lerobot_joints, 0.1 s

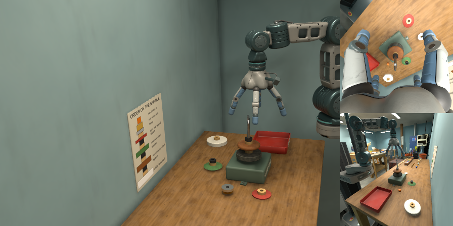R joints -15 -19 -5 104 3 81 23, 473 206 278, 1 0 -100, 99 14 1, 160, tips 0 -94 157, 93 0 158, 0 94 158, -94 0 158. Torso joints 590. Base. Camera 217 1485 724, 41 -86 -32, -91 -41 -8
{"j1.pos": -15.0, "j2.pos": -18.8, "j3.pos": -5.5, "j4.pos": 104.0, "j5.pos": 2.7, "j6.pos": 80.9, "j7.pos": 23.3, "grip.pos": 100, "thumb_x.pos": 0.0, "thumb_y.pos": -93.7, "thumb_z.pos": 157.3, "index_x.pos": 93.4, "index_y.pos": 0.0, "index_z.pos": 157.6, "middle_x.pos": 0.0, "middle_y.pos": 93.5, "middle_z.pos": 157.7, "ring_x.pos": -93.7, "ring_y.pos": 0.0, "ring_z.pos": 157.7, "t1.pos": 589.6, "forward.pos": 0.0, "left.pos": 0.0, "turn_left.pos": 0.0}

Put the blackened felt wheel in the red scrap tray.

{"j1.pos": -13.6, "j2.pos": -21.4, "j3.pos": -5.1, "j4.pos": 110.4, "j5.pos": 1.2, "j6.pos": 74.6, "j7.pos": 27.5, "grip.pos": 100, "thumb_x.pos": 0.0, "thumb_y.pos": -93.2, "thumb_z.pos": 157.3, "index_x.pos": 93.3, "index_y.pos": 0.0, "index_z.pos": 157.7, "middle_x.pos": 0.0, "middle_y.pos": 93.8, "middle_z.pos": 158.2, "ring_x.pos": -93.6, "ring_y.pos": 0.0, "ring_z.pos": 157.8, "t1.pos": 590.1, "forward.pos": 0.0, "left.pos": 0.0, "turn_left.pos": 0.0}
